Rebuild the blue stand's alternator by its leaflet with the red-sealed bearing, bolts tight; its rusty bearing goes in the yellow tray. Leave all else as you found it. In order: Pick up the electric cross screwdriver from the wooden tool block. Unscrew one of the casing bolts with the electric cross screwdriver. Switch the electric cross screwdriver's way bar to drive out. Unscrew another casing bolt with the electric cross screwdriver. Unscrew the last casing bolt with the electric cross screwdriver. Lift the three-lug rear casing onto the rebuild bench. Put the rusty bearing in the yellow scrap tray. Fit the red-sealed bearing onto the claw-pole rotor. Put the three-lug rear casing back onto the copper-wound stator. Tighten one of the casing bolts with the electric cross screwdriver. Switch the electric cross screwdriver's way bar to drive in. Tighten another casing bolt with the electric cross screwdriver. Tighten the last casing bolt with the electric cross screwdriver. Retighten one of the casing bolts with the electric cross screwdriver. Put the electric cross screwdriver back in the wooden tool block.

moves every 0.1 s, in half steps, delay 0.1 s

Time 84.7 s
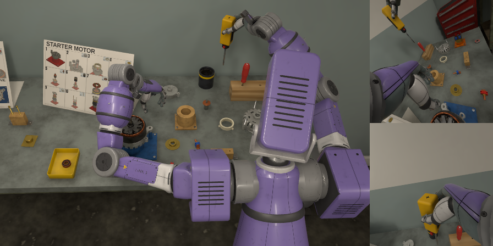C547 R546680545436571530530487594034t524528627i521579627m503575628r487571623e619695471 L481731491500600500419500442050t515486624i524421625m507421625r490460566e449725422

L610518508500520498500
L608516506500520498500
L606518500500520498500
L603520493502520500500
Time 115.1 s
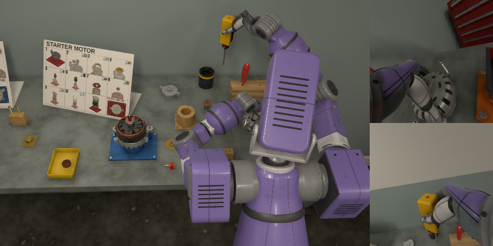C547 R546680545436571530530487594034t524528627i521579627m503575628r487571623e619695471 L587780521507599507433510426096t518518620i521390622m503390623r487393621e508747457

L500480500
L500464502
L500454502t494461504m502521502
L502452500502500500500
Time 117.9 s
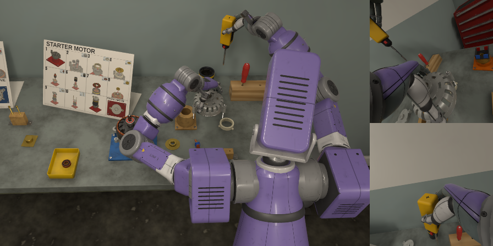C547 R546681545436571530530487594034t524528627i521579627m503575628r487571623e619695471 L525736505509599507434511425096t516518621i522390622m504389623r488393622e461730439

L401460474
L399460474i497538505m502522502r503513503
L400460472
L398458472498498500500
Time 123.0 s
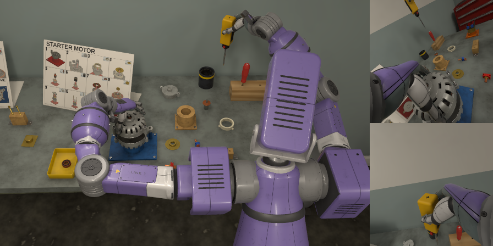C547 R546680545436571530530487594034t524528627i521579627m503575628r487571623e619695471 L453747486509599506435511425096t516520620i521391622m504390624r488394622e440705394

L500504498t497480505i498520505m502510502r502506501
L500500498t501500500i500501500m500500501r500500501
Lt500501499i500499499m500499499r500499500
Lt500502499i499499500m500499499r500499499
Lt499502498i499499499m500499498r500499498
Lt500503498i499499499m500498498r500498498
Lt499505496i500491493m500492494r501493495
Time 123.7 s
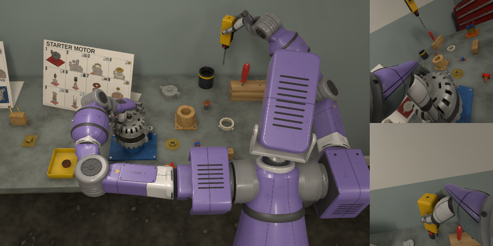C547 R546681545436571530530487594034t524528627i521579627m503575628r487571623e619695471 L453747486509599506435510425096t516523618i521387621m504387622r488391621e440705394

Lt501509494i500486487m500488491r500486490
Lt499507495i500486488
Lt499504497i500495495m500495496r499491494
Li500501501
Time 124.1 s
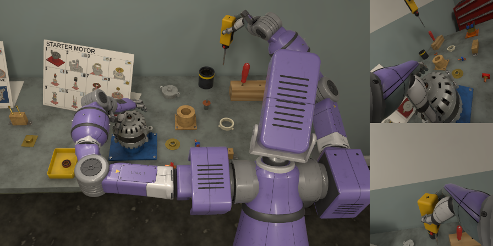C547 R546680545436571530530487594034t524528627i521579627m503575628r487571623e619695471 L453747486509599506435510425096t517531613i521375611m504377614r488379612e440705394

Lt499499500
hold
hold
L500472500
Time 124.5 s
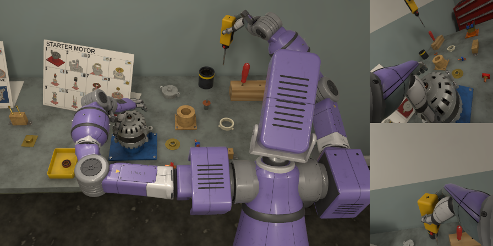C547 R546680545436571530530487594034t524528627i521579627m503575628r487571623e619695471 L453747486508599506435510425096t515531612i521376612m504375613r487375610e440705394

L500444500
L502430500
L502430500
L502422500
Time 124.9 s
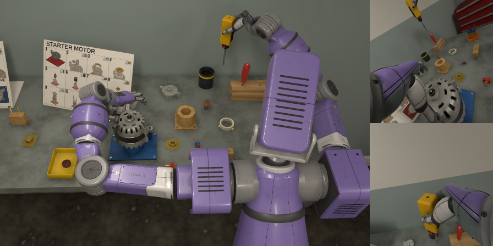C547 R546680545436571530530487594034t524528627i521579627m503575628r487571623e619695471 L453736486508599506435510425096t515531612i521376612m504375613r487375610e440707396

L502416500
L502444500
hold
hold
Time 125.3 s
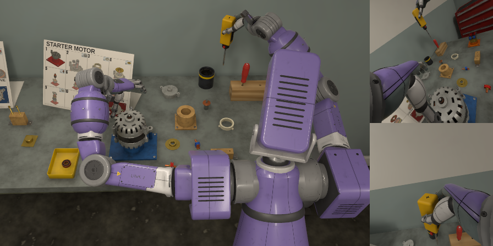C547 R546681545436571530530487594034t524528627i521579627m503575628r487571623e619695471 L454723486508599506435510425096t515531612i521376612m504375613r487375610e441713404

hold
L500500500
hold
B500500503
B500500513
B500499527
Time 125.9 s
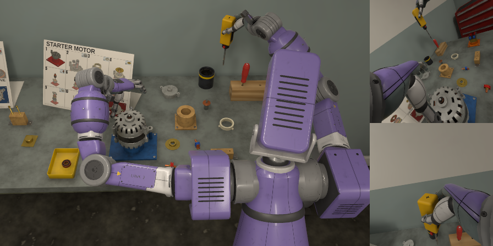C547 R545681545436571530530487594034t524528627i521579627m503575628r487571623e618695471 L453723486508599506435510425096t515531612i521376612m504375613r487375610e441713404

B499499541
B499499553
B499499563
B500499571
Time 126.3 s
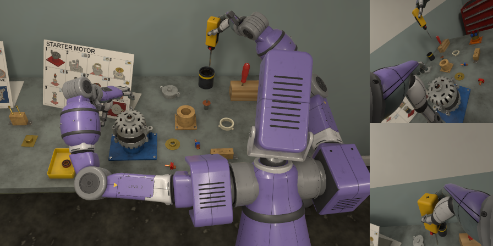C547 R524680541433571522518487598034t524528627i521579627m503575628r487571623e603695478 L440723470508599507445510417096t515531612i521376612m504375613r487375610e438713384

B500499576
B499498579
B499498578
B499499574
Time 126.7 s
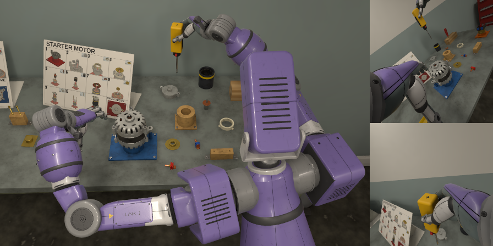C547 R493681530430571509499487599034t524528627i521579627m503575628r487571623e586695482 L425723444506599508462510408096t515531612i521376612m504375613r487375610e439713362

B499499569
B499499560
B500499549
B500499537
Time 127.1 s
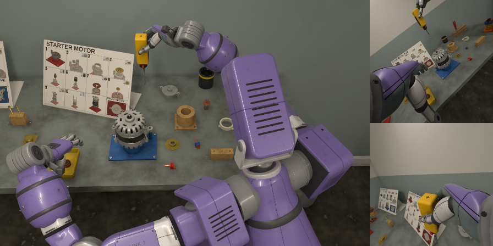C547 R464681511430571495479487597034t524528627i521579627m503575628r487571623e564695484 L414723414505599509481510402096t515531612i521376612m504375613r487375610e444713337

B500499523
hold
hold
hold
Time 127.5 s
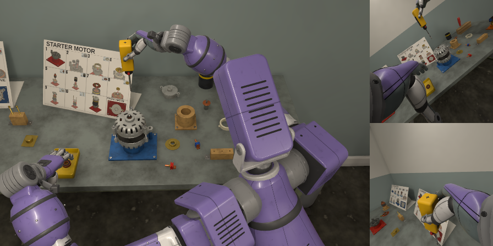C547 R454680503430571489472487595034t524528627i521579627m503575628r487571623e556695483 L412723402504599510488510401096t515531612i521376612m504375613r487375610e448713328

hold
hold
R503496493 L503498503501500498500i500499500m500501501r500502501
R519490460500498500500 L513494525502496486500t500494504i500505504m500507505r500507505
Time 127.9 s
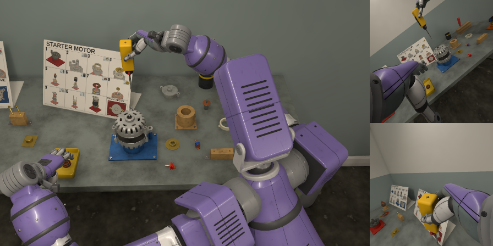C547 R455680504430571489472487595034t524528627i521579627m503575628r487571623e557695483 L412723402504599509488510401096t515531612i521376612m504375613r487375610e447713328

R536482422500494500500 L525490549501492472500t500489507i500511508m500512508r500513509
R546476400500492500500 L532488563501490466500t500489507i500512509m500513509r500512508
R546480400500494500500e514492508 L532488563502490464500i500512508m500512507r500512507
R539496410500494500500 L532488563504490465500t500496502i500506504m500505503r500506503
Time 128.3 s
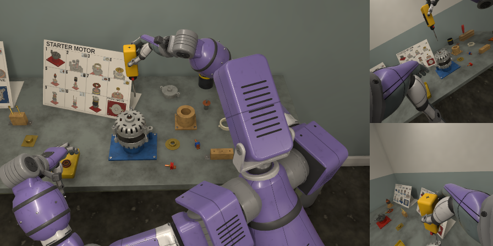C547 R460678491430571487469487594034t524528627i521579627m503575628r487571623e559696485 L417721411519598511494512401096t515522618i521385619m504386621r487386618e445717337

R533518425500492500500 L534488564504488463500t500497501i500507503m500504502r500504502
R520550456498492499500 L534488564502488464500t500495503
R509574482499494497500 L532490563502490464500t500498500i500505502m500503501
R502562496499496497500 L533490566504490465500t500490502i500509503m500506501e497510538
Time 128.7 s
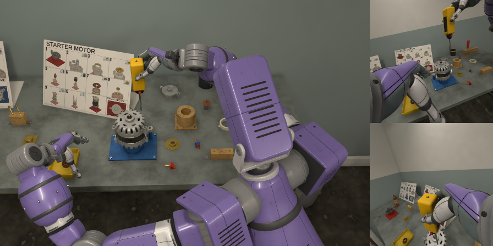C547 R467681475430570485466486593034t524528627i521579627m503575628r487571623e562699486 L424719423542589514505514401096t515516621i521394624m504393625r487393622e443721347

R501528498 L534490564504490465500t501498501i500499500m499500500
R501506498500498500500 L535488562504490465500t500493502i500501500m500501500
L535492562503488462500t500505499i500495498m500497499
L532492563503488462500t500502500
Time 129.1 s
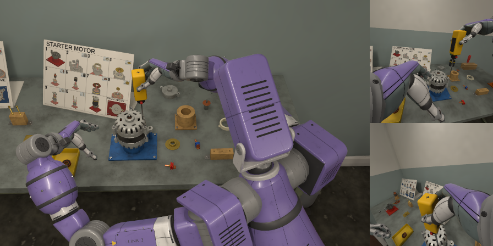C547 R467690475431571483463487592034t524528627i521579627m503575628r487571623e563705488 L433715439565574520516513402096t515509623i521399626m504395626r487393622e443725357

L534492564502490464500m500498500
L535490562504490465500
R502498501 L537490563504488465500
L537492563504488463500
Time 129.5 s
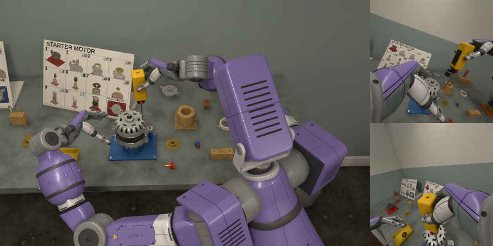C547 R467690475431571483463487592034t524528627i521579627m503575628r487571623e563705488 L441713452580554527526508404096t515513623i521398626m504393625r487393622e444729364

L537492563502490464500
L537492563502490464500
L533490557503490467500
L522494535503492477500
